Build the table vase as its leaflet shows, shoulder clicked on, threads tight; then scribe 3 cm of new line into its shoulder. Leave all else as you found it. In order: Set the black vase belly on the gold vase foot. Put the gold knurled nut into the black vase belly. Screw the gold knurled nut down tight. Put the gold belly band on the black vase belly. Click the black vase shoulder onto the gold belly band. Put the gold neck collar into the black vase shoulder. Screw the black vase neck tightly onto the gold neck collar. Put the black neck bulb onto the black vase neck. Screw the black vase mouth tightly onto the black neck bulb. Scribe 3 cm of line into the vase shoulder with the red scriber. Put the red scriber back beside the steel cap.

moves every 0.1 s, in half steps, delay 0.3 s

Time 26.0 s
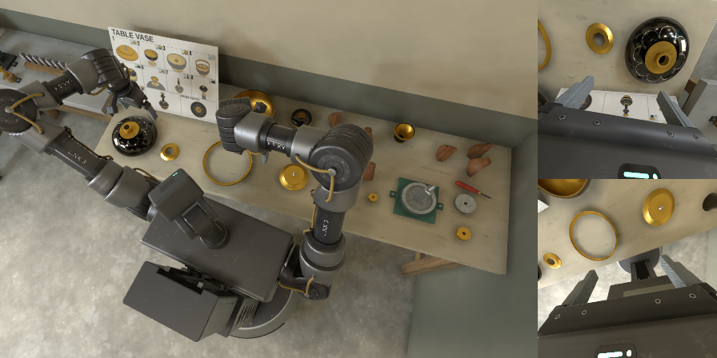C569 R473714348500600500591500459110e528636309 L375736401500600500409500541110e340654350

hold
R500496500 L500496500
R500490500e500490500 L500490500e500490500
R501480498e502478501 L500478500e500478500
R501468498e502466501 L501468498e499466502
R501458498e500460500 L501458498e500460500
R500450500e498454496 L500450500e501454498
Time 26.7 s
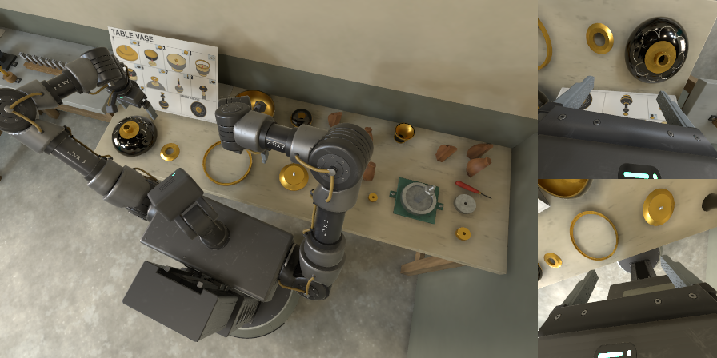C569 R473712348500600500591500459110e528636308 L375735401500600500409500541110e340654350

R500446500e498452493 L500444500e504450495
R500450500e498454496 L500450500e502452497
R500456500e500458500 L501456498e500456500
R500458500e500458500 L500458500e499458502
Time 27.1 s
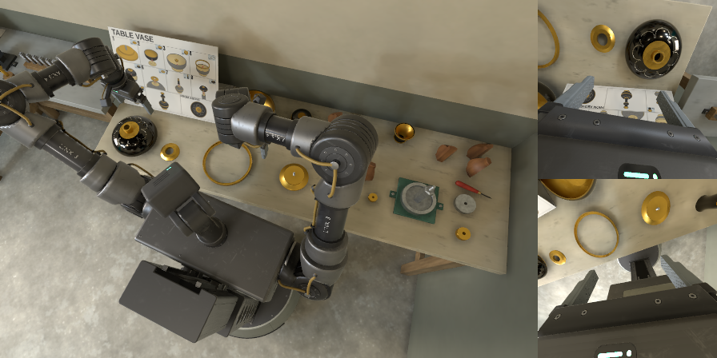C569 R473703348500600500591500459110e528628308 L375726401500600500409500541110e340645349

R500456500e500456500 L500456500e500458500
R500458500e502458501 L500458500e500458500
R500456500e500456500 L500456500e500456500
R501456498e500456500 L500456500e500456500
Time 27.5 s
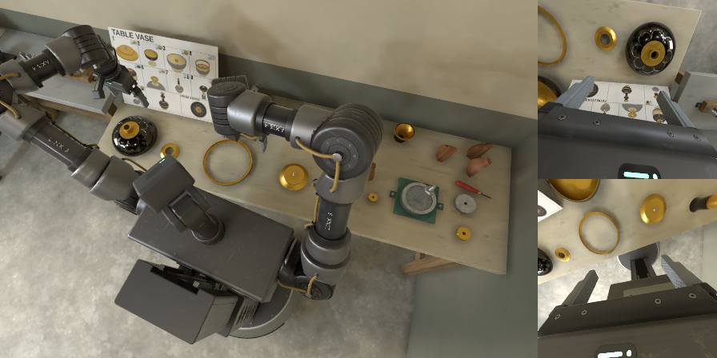C569 R473694348500600500591500459110e527618308 L375716401500600500409500541110e340636349

R500456500e500456500 L500456500e500456500
R500456500e500456500 L501456498e500456500
R500456500e500456500 L501456498e500456500
R500454500e500456500 L500456500e500456500
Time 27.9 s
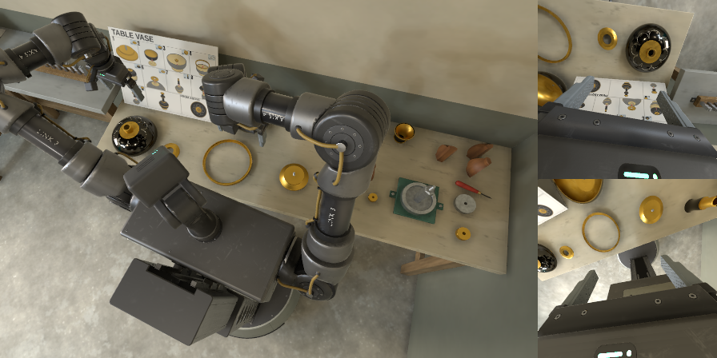C569 R473684348500600500591500459110e527609307 L375707401500600500409500541110e340627349

R501458498e502458501 L500458500e500458500
R501460498e502458501 L500458500e500458500
R502458501e500456500 L500456500e500456500
R500458500e500456500 L500458500e499458502
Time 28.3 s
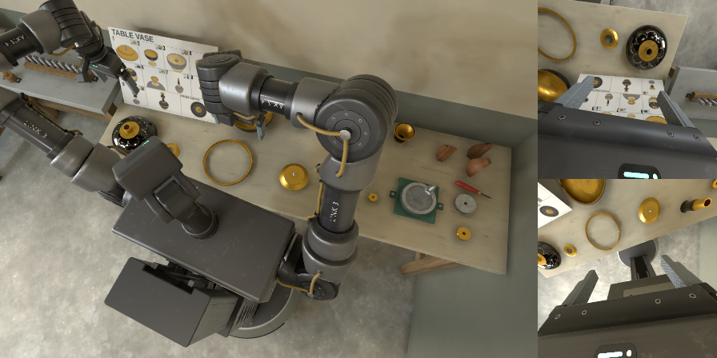C569 R473675348500600500591500459110e527600307 L375698401500600500409500541110e340618349

R500458500e500456500 L500458500e499458502
R500456500e502456501 L501456498e500456500
R500458500e502458504 L501458498e499456502
R501468498e504460508 L500468500e496462505
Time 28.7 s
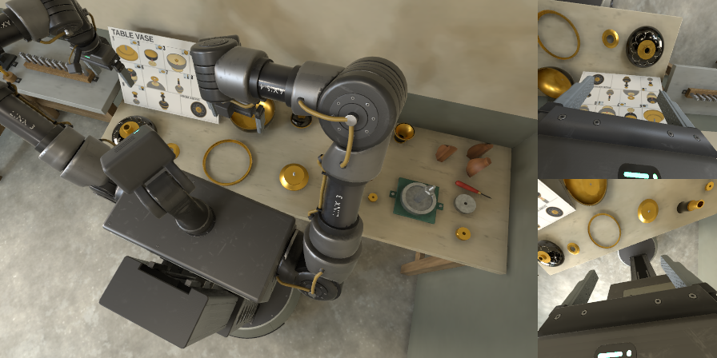C569 R473666348500600500591500459110e527591307 L375689401500600500409500541110e340609349

R501480498e502472507 L500480500e496474505
R500490500 L500490500
hold
hold
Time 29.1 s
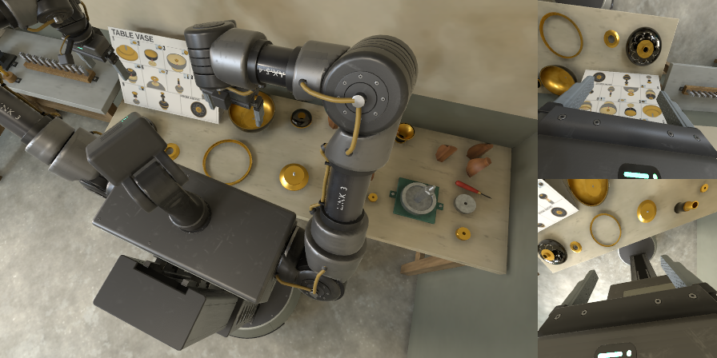C569 R473659347500600500591500459110e528582308 L375681401500600500409500541110e340600349

hold
hold
R507500500500502500500
R515506503500504500500
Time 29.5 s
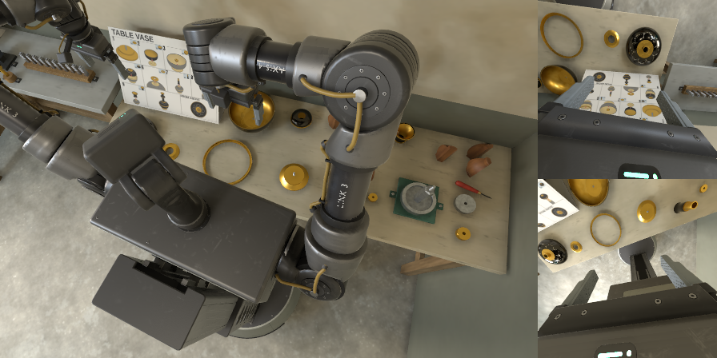C569 R473658348500600500591500459110e528581309 L375681401500600500409500541110e340599350

R535516506500510500500
R559528508500516500500
R582538510500524500500
R596546511500528500500
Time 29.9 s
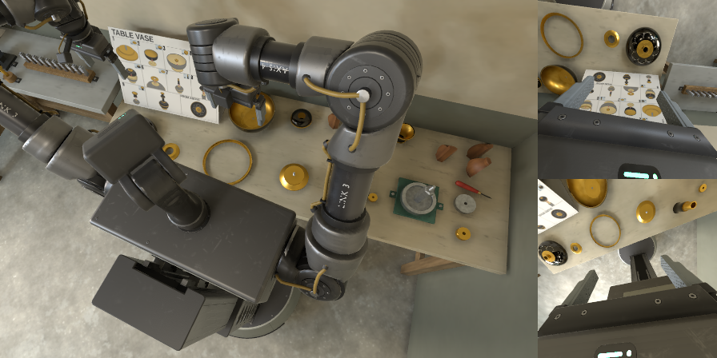C569 R476660348500600500590500456110e531582309 L374681401500600500409500541110e340599350

R602548510500528500500
R602550505500530500500
R603550501500530500500
R603552498500530500500
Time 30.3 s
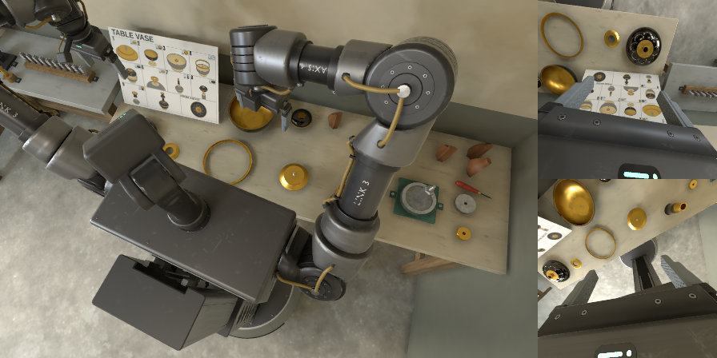C569 R492668350500600500582500443110e542585311 L375681401500600500409500541110e340599350

R602552495500530500500e575530483
R603552491501532498500
R601550487501532498500
R599550483498532499500
